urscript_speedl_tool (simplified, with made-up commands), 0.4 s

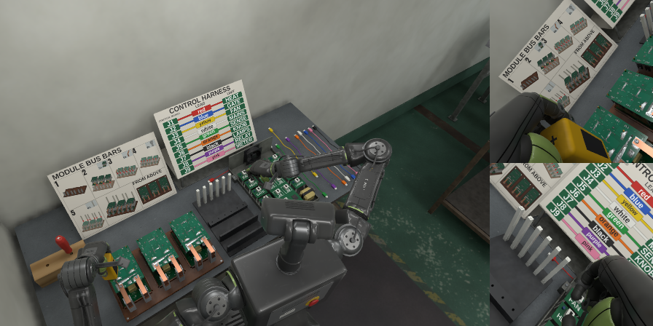R 102 1166 846, -8 100 6, -78 -10 62, 9, tips 17 30 106, 18 64 108, 6 43 74, -10 40 66, -22 39 59. L -366 1050 439, 1 100 -1, 22 -1 -98, 35, tips 11 -21 124, 22 -71 126, 5 -73 125, -13 -63 121, -27 -66 109. Base. Camera 1339, 4 78 63, 100 -5 0

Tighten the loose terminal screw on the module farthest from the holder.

right: speedl(in_tool([0.000, 0.000, 0.000, 0.00, 0.00, 0.00]), a=5)
right: rq_move(231)
right: set_thumb([0.000, 0.000, 0.000])
right: set_index([0.000, 0.000, 0.000])
right: set_middle([0.000, 0.000, 0.000])
right: set_ring([0.000, 0.000, 0.000])
right: set_little([0.000, 0.000, 0.000])
left: speedl(in_tool([0.001, 0.001, -0.008, 0.00, 0.00, -0.02]), a=5)
left: rq_move(201)
left: set_thumb([0.000, 0.000, 0.000])
left: set_index([0.000, 0.000, 0.000])
left: set_middle([0.000, 0.000, 0.000])
left: set_ring([0.000, 0.000, 0.000])
left: set_little([0.000, 0.000, 0.000])
set_base([0.000, 0.000, 0.000])
